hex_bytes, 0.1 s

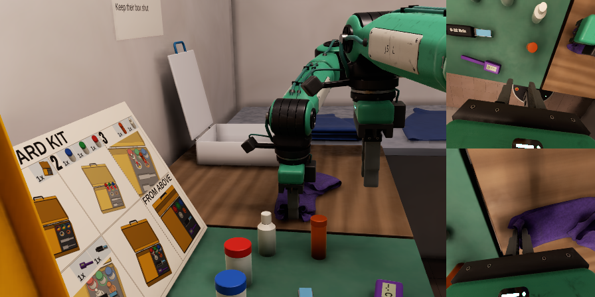R 126 388 851, 2 99 13, 24 -13 96, 7. L 216 241 654, 0 100 0, 22 0 98, 35. Base. Camera 1223, -2 28 96, 100 6 0

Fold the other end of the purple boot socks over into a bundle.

800800800800800800F0A800800800800800800AFA800800800
